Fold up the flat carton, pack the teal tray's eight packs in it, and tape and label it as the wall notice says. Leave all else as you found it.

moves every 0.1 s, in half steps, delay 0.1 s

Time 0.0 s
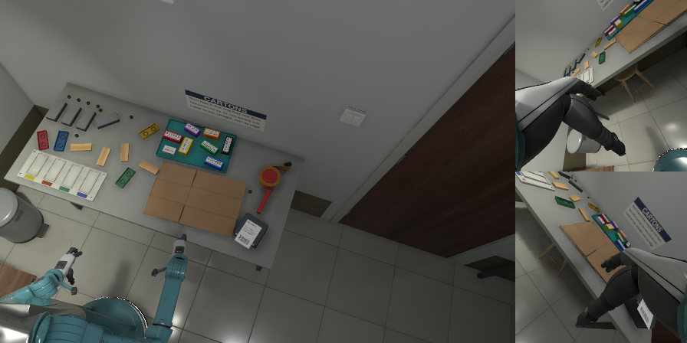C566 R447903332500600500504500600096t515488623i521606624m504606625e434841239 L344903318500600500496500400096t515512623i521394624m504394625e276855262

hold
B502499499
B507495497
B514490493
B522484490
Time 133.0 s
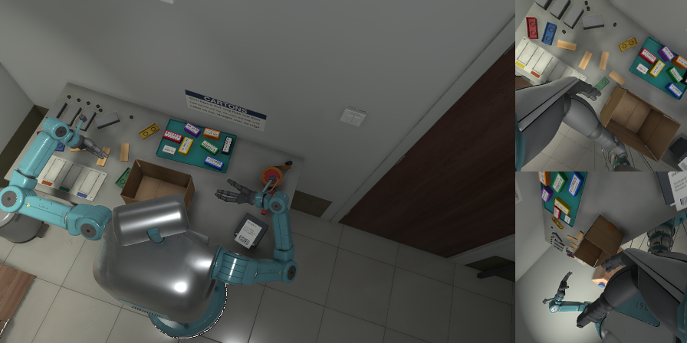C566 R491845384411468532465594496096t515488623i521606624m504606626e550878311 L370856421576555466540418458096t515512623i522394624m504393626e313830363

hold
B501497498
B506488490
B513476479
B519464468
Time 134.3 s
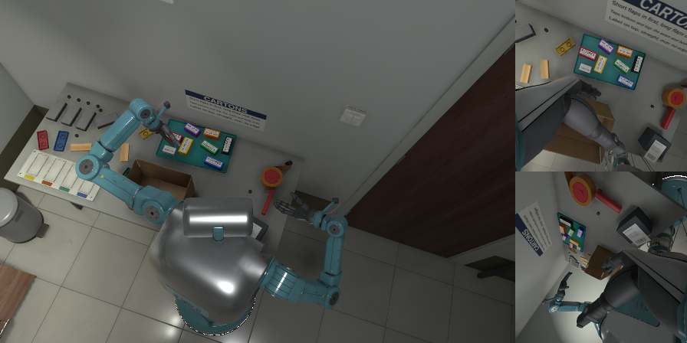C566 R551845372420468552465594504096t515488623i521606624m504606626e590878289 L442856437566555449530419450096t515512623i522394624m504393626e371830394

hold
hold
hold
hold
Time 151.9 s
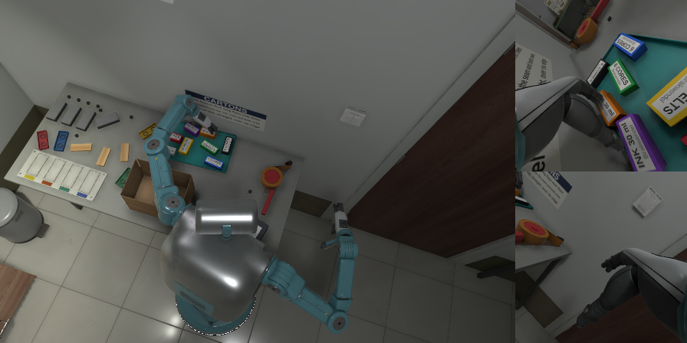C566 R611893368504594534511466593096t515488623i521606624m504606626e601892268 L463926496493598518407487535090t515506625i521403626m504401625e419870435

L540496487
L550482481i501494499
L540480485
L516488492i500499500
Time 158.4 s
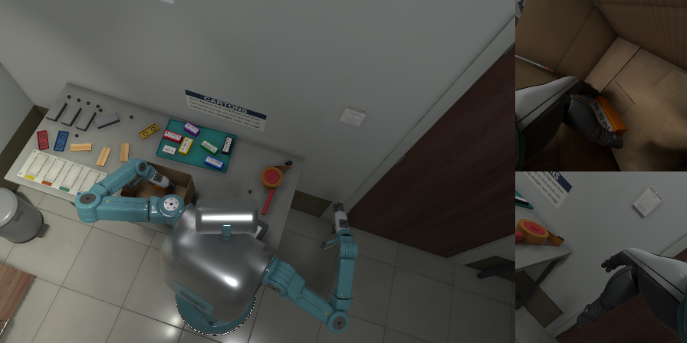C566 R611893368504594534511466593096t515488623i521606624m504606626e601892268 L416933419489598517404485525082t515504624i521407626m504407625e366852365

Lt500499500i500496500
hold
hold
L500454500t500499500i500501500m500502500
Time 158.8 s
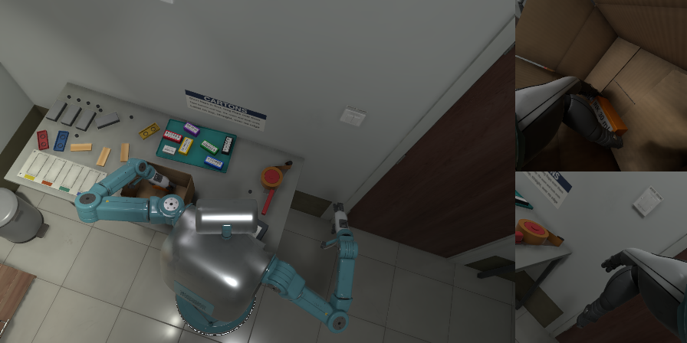C566 R611893368504594534511466593096t515488623i521606624m504606626e601892268 L416933419489598517404485525086t515504625i521403626m504402625e366852365

L500406500t500494500i500506500m500508500
L500384498t500489500i500511500m500512500
L500384498500500498500t500489500i500510500m500512500e502492472
L498386502t500490500i500510500m500506500e502496482
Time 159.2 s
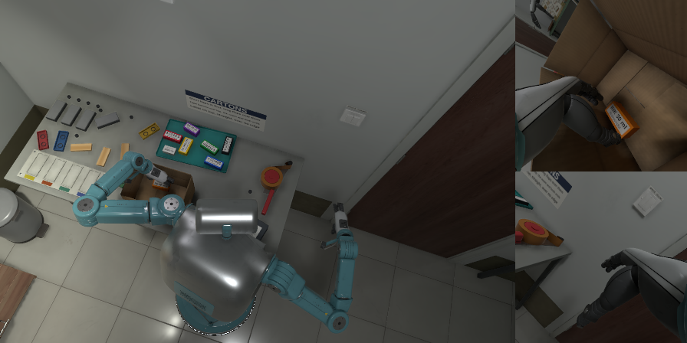C566 R611893368504594534511466593096t515488623i521606624m504606626e601892268 L416914419489598517404485525070t516496625i521411626m504411625e366849360

L500388506498498498500t500497500i500503500m500505500e500494498
L504396522496488496500t500497500i500503500m500504500
L505410542494478494500t500501500i500500499m501500500
L507442560492470494500t500496500i500503500m500501500
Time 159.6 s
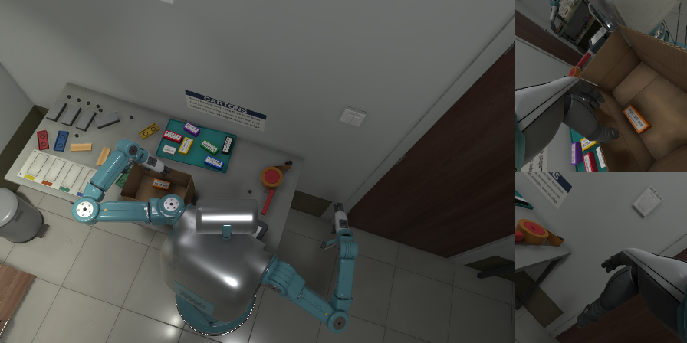C566 R611893368504594534511466593096t515488623i521606624m504606626e601892268 L416891422490598516403487520057t516490625i521417626m504418625e366848359

L509472572490464496500t500492499i500506499m500502499
L509494576490462496500t500488499i500508500m500504500
L507504574492462496500t500489499i500508500m500505500
L507512570492462496500t499504500i500497500m500499500
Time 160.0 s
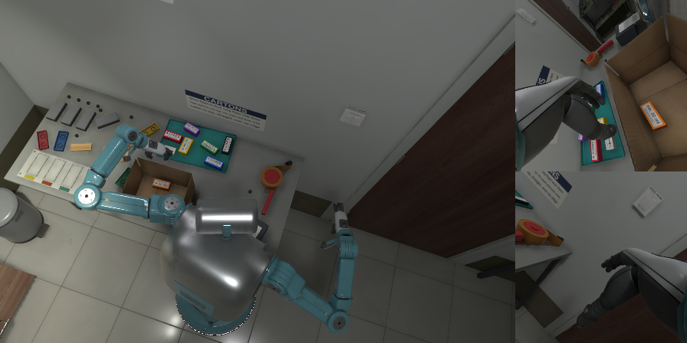C566 R611893368504594534511466593096t515488623i521606624m504606626e601892268 L418886436491599506401491495044t516481624i521424625m504420625e367845371

L507520566492460496500m500498500
L507528564492460496500
L507534562492462494500
L507540560492462494500
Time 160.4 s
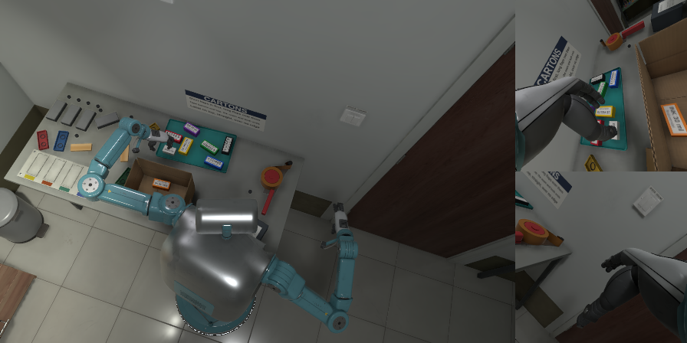C566 R611893368504594534511466593096t515488623i521606624m504606626e601892268 L419891450494600497406493467051t515486624i521420625m504419625e369845381

L505546558492462496500
L505548556492462496500
L505548556492462496500
L505548556492462496500
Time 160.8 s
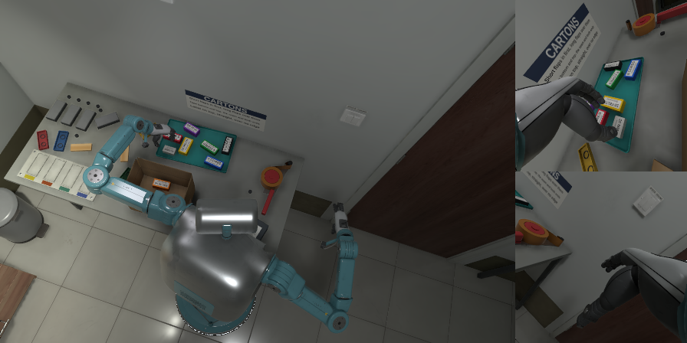C566 R611893368504594534511466593096t515488623i521606624m504606626e601892268 L421900462499599489418493443052t515487624i521420625m504419625e371846390

L505548556494462496500
L505548554492462496500
L505548554492462496500
L505548556492462498500
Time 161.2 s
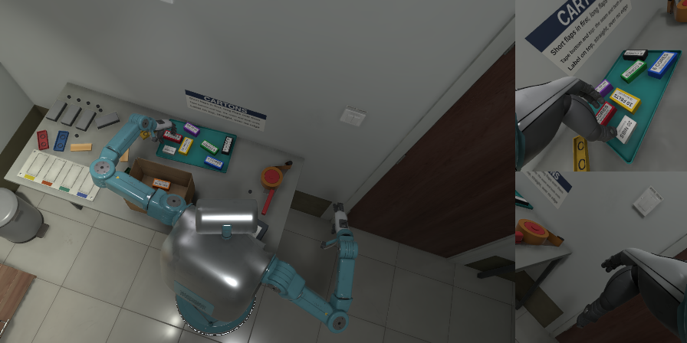C566 R611893368504594534511466593096t515488623i521606624m504606626e601892268 L422911474507598483437491423052t515487624i521420625m504419625e374849398

L505548556492462498500
L505548556492462496500
L503546550494464496500
L501528532496478498500
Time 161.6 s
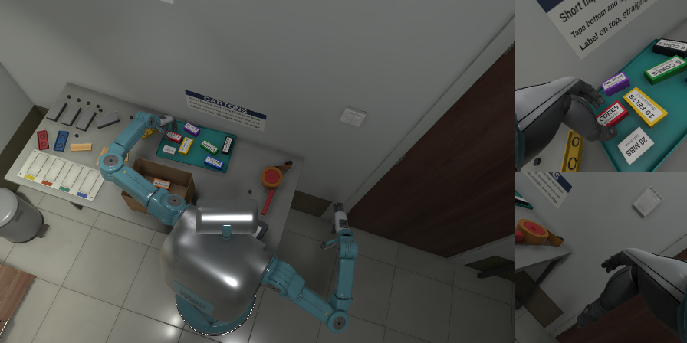C566 R611893368504594534511466593096t515488623i521606624m504606626e601892268 L423921485515597479461487409052t515487624i521420625m504419625e380855408

L500508512500492500500
hold
hold
L500528500
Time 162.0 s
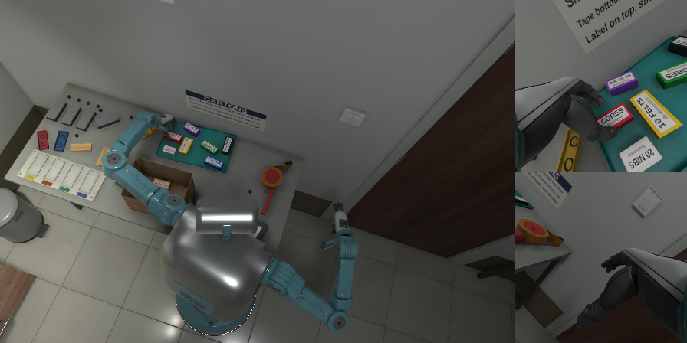C566 R611893368504594534511466593096t515488623i521606624m504606626e601892268 L424923488517596480467486407052t515487624i521420625m504419625e382857410

L500554500
L500558498
L500542498
L500522500
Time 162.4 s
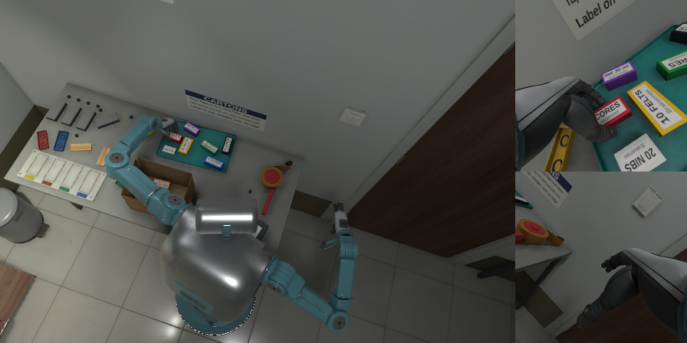C566 R611893368504594534511466593096t515488623i521606624m504606626e601892268 L423933488517597480467486407052t515487624i521420625m504419625e383859412

hold
hold
Lt501497500i500503500m500502500
Lt501494500i500505500m500504500
hold
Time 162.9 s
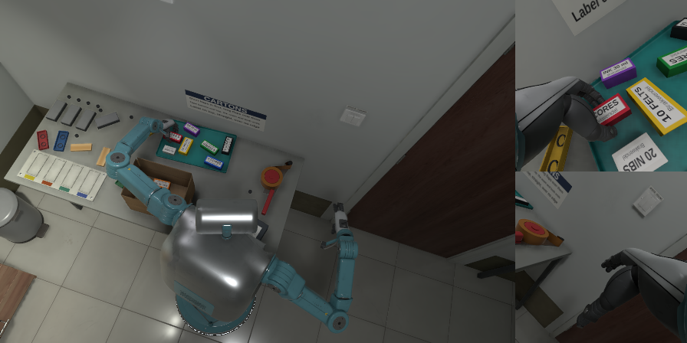C566 R611893368504594534511466593096t515488623i521606624m504606626e601892268 L424934488517597480467486407050t515486624i521421625m504420625e384860412

Lt500495500i500505500m500504500
Lt500496500i500504500m500504500
Li500504500m500504500
Lt500501500i500501500m500504500
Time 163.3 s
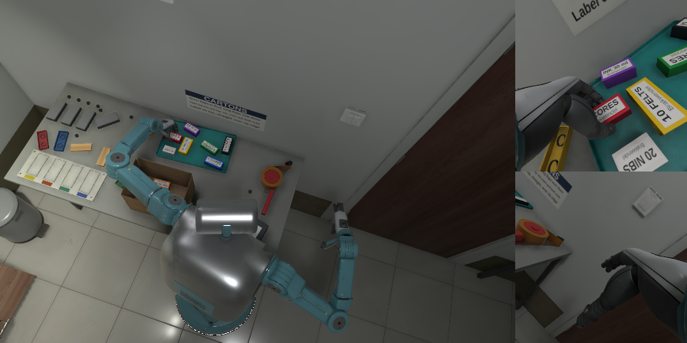C566 R611893368504594534511466593096t515488623i521606624m504606626e601892268 L424935488516597480467486407039t515480624i521426625m504425625e384860412

Lm500499500
Lt500495499i500502500m499500500
Lt501489498i500505499m500501499
L500492500t501488498i500507499m500503499
L500454500
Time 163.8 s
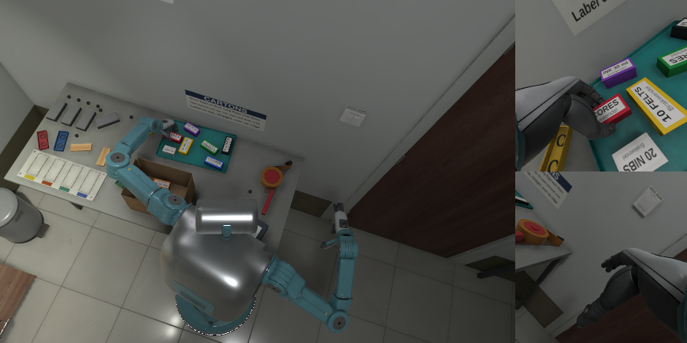C566 R611893368504594534511466593096t515488623i521606624m504606626e601892268 L424934488517597480467486407038t515479624i521427625m504426625e384860412

L500412496500502500500i500508499m500504500
L498392478500512500500
L497396458500522500500m500504499
L495414442500532498500t500490499
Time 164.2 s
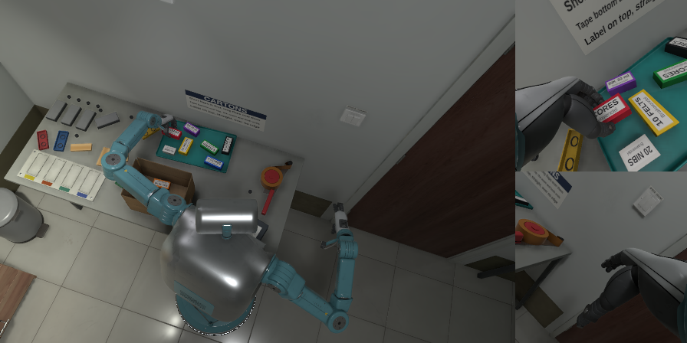C566 R611893368504594534511466593096t515488623i521606624m504606626e601892268 L423919486516597479463486408036t516478624i521428625m504427625e381856409

L493432432498538498500
L495440428498540498500e477482458
L495440428500540500500e479488458
L495440426500540500500e483490464
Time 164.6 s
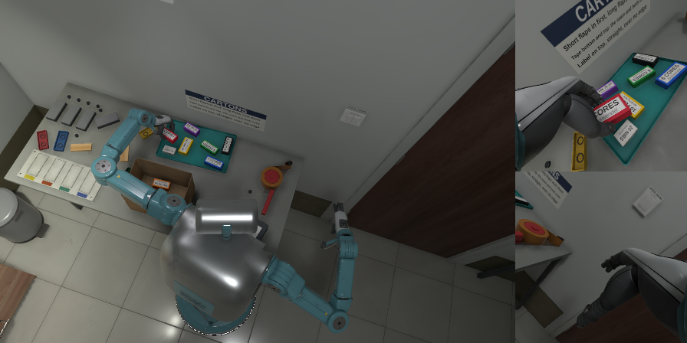C566 R611893368504594534511466593096t515488623i521606624m504606626e601892268 L422903473511597476442487420036t515479624i521428625m504427625e375850400

L495442426498540498500
L493444426498540498500
L493448424498540500500
L495456420498540500500
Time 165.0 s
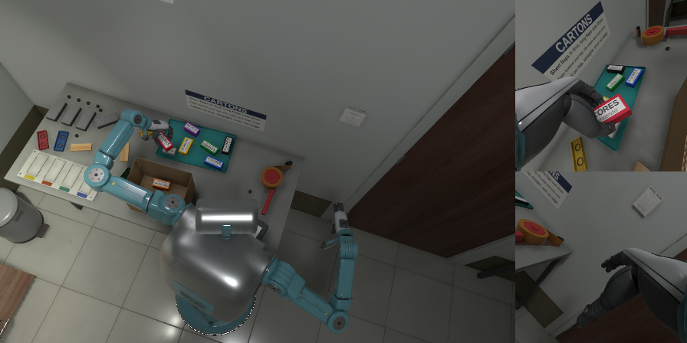C566 R611893368504594534511466593096t515488623i521606624m504606626e601892268 L420891457504597475421487440036t515479624i521428625m504427625e371847391

L495464418498540498500
L493472416500540498500
L493482412500542498500
L494490408498540500500
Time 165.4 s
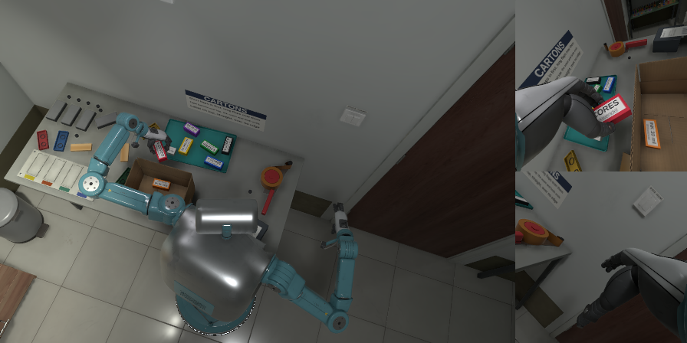C566 R611893368504594534511466593096t515488623i521606624m504606626e601892268 L419883440497597475407488465036t515479624i521428625m504427625e369845382

L494496406498540500500
L492500406498540498500e493508448
L492502406498540498500
L492506406498540500500
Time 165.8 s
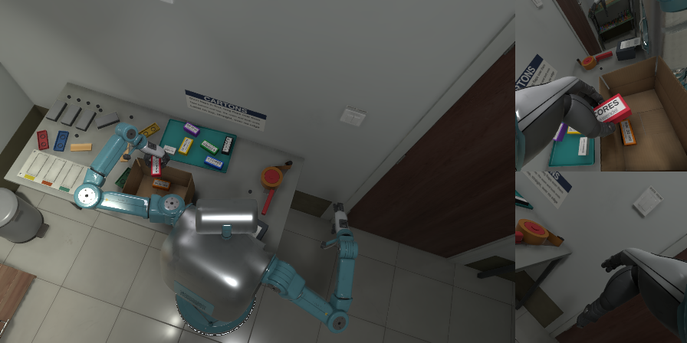C566 R611893368504594534511466593096t515488623i521606624m504606626e601892268 L417882420490597477401488493036t515479624i521428625m504427625e367845371

L494518408498538500500
L495550426498532500500
L497582448498522500500t502489498
L498602474500512500500e500518476
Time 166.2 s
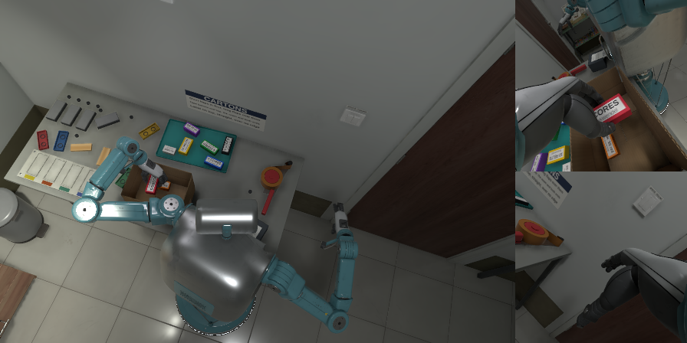C566 R611893368504594534511466593096t515488623i521606624m504606626e601892268 L415887402484597481403487519036t515479624i521428625m504427625e366847359

L500610492e500518496
L500612500500500502500e498514510
L502612500e498512520
L502612500e498514528
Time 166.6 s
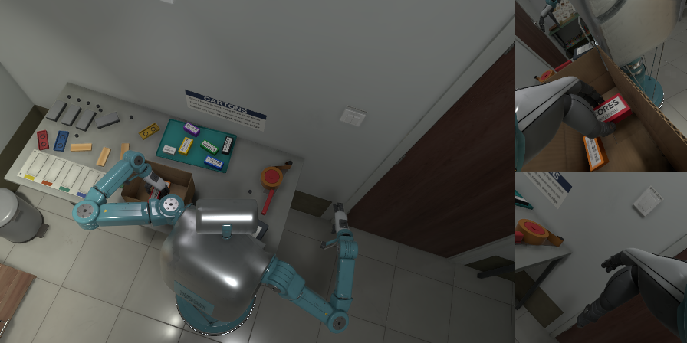C566 R611893368504594534511466593096t515488623i521606624m504606626e601892268 L415910399482597481404487524036t516479624i521428625m504427625e366851357

L500606500e497514532
L500580500e499512530
L500552500t500492499i500506499m500502500e500508520
L500524500t500497500i500502500m500501500e500504508
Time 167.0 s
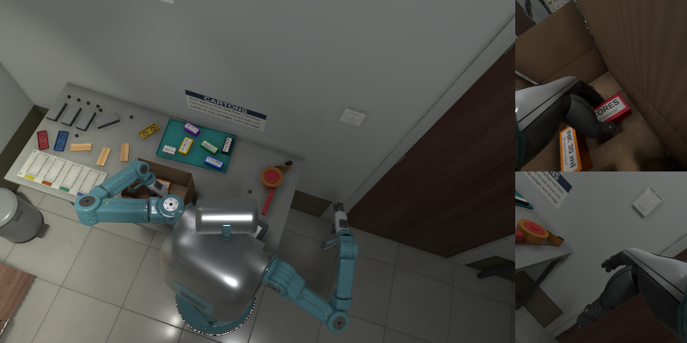C566 R611893368504594534511466593096t515488623i521606624m504606626e601892268 L415931399482596481404487524036t516479624i521428625m504427625e366853363

Lt500501500i500499500m500499500
L500500500t500501500i500499500m500499500
Lt500502500i500498500m500498500
Lt500502500i500497500m500497500
Lt500504500i500496500m500496500
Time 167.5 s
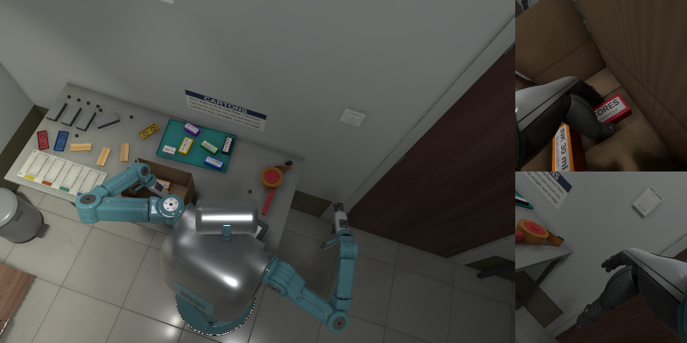C566 R611893368504594534511466593096t515488623i521606624m504606626e601892268 L415935399482597481404487524040t516481625i521426626m504426625e366854364

Lm500498500
Lt500502500
hold
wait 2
L500454500t500503500i500496500m500496500
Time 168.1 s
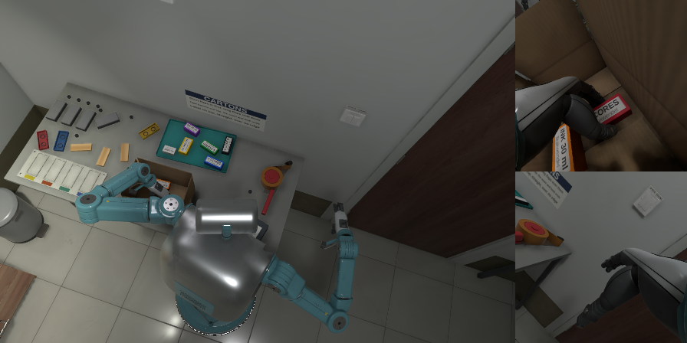C566 R611893368504594534511466593096t515488623i521606624m504606626e601892268 L415934399482597481404487524047t516484625i521423626m504423625e366854364

L500408500e501486462
L500388498e503486460
L500390500e503488470
L498390500498500498500e502488480
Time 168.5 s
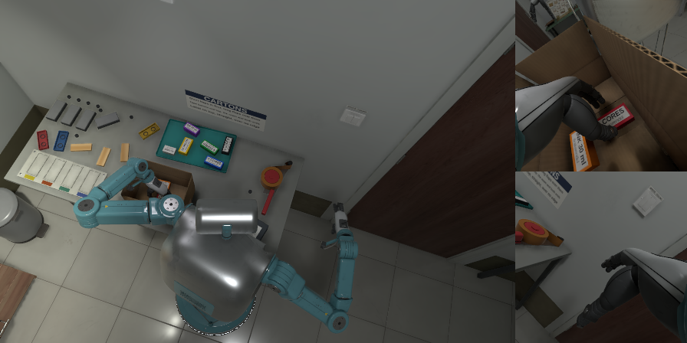C566 R611893368504594534511466593096t515488623i521606624m504606626e601892268 L415919399482597482404486524053t515487625i521419626m504419625e366852359

L500390502e500490490
L508392508500500498500e500490512
L522400520500500498500e497492536
L545428545502500496500
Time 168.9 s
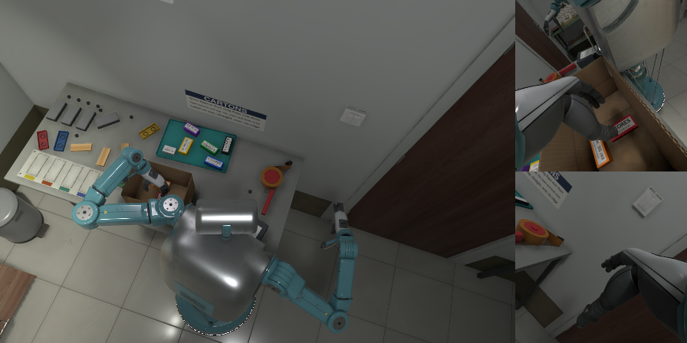C566 R611893368504594534511466593096t515488623i521606624m504606626e601892268 L416896399483597482404487524053t515487625i521419626m504419625e366849356

L565458563504500494500
L575482575504502494500
L577494577506502494500
L579500577508500492500
